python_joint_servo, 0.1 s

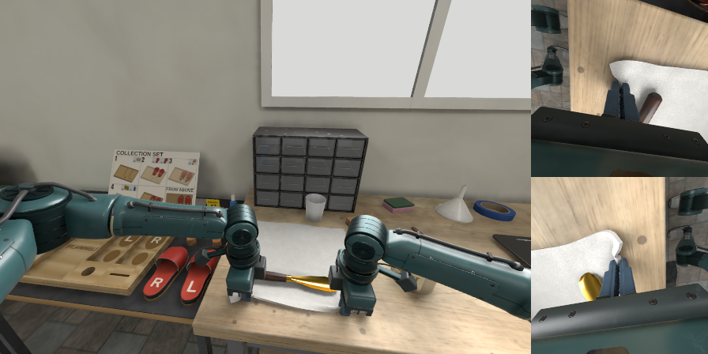R joints 74 35 -81 105 73 -91 -22, 451 -118 15, 9 0 -100, -100 0 -9, 4. L joints 94 31 -105 103 86 -75 -17, 454 102 15, 8 -1 -100, 100 1 8, 4. Torso joints 402. Base. Camera 120 13 465, 91 12 -40, 14 -99 0
right.servo_j([1.293, 0.614, -1.406, 1.836, 1.273, -1.595, -0.382])
right.gripper.move(0.004)
left.servo_j([1.639, 0.546, -1.829, 1.797, 1.503, -1.308, -0.305])
left.gripper.move(0.004)
torso.move(0.402)
base.move(0.000, 0.000, 0.000)

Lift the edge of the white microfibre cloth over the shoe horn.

right.servo_j([1.290, 0.613, -1.409, 1.830, 1.271, -1.592, -0.386])
right.gripper.move(0.002)
left.servo_j([1.638, 0.545, -1.830, 1.794, 1.504, -1.309, -0.307])
left.gripper.move(0.001)
